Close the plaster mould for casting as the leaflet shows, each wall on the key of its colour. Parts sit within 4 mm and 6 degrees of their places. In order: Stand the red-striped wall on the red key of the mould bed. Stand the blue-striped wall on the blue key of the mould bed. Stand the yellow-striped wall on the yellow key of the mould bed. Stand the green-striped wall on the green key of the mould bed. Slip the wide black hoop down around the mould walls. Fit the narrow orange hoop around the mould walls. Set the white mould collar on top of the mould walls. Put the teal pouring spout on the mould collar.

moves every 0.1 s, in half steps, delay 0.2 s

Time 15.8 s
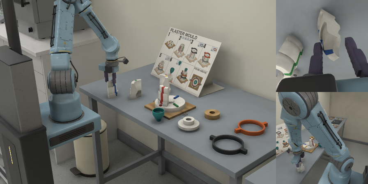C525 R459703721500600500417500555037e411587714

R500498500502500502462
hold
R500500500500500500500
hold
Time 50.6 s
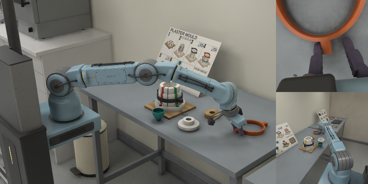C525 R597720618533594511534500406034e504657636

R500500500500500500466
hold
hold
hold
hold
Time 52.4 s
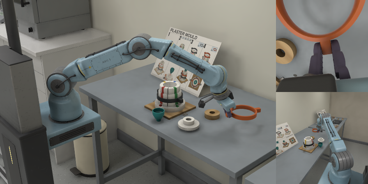C525 R584703632535594505516500401015e494623649

R425462581500540502500e446426602
R421462581500542500500e440434604
R423464581498542500500e438446604
R425464581500542502500
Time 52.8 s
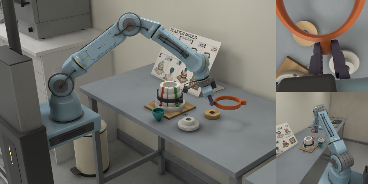C525 R570696647535594496489500401015e482605670

R427464581500542502500
R427464579500542502500
R427464579498540500500
R427464579498540500500
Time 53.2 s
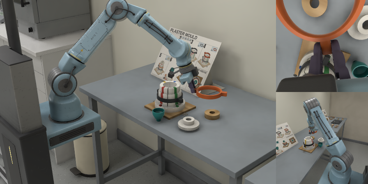C525 R553688664531594486458500409015e467597691

R425464583500540502500
R425464583500538502500
R425466583498534500500
R431486576498526500500
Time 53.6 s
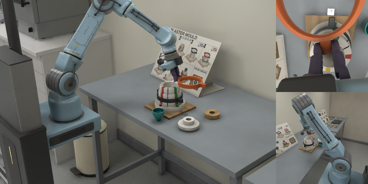C525 R534680683524594477430500428015e450594707

R446520560498514500500
R466542538500506500500
R487542519
R496530506
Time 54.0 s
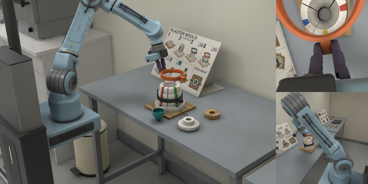C525 R522681695521594473422500438015e439595716

R500514502
hold
hold
R502512498498500500500
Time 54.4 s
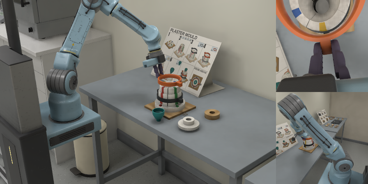C525 R521686696521594474421500438015e440596718

R502524498498498500500
R500528500
R498526500
R500526498
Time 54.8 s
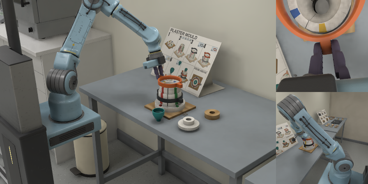C525 R521690696521594473422500437015e442598719

R502526500
R500522500
R500516500
hold
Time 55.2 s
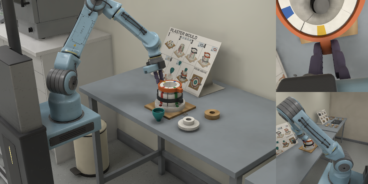C525 R521696696521594473422500437015e445600720

hold
hold
R500500500500500500512
hold
hold
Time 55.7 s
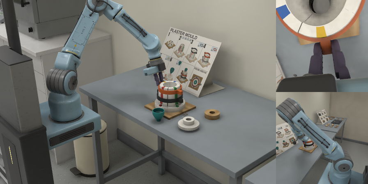C525 R521697696521594473422500437015e445600721

hold
R500494502
R504482504
R506460502500500500540
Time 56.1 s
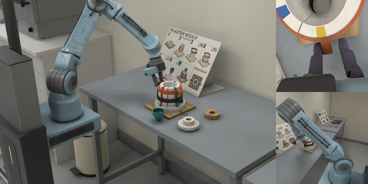C525 R521696696521594473422500437027e445600721

R506438498500498500540
R513432477504496504540
R527444444508492507500e518468441
R539472417513490509500
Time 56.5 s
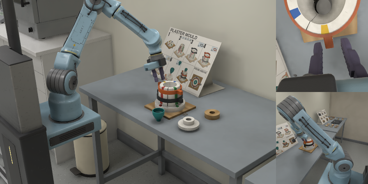C525 R522686696521594474423500436042e442595716

R540500409513488511500
R542520407513486513500
R544526405513486511500
R544528401515486513500
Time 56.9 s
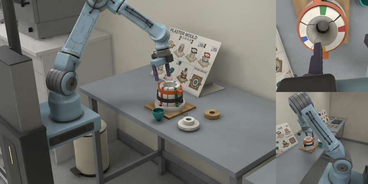C525 R531682679515597483428499431067e455593700

R544526401515486513500
R544530403513488513500
R542536405511488511500
R537546418509490509500
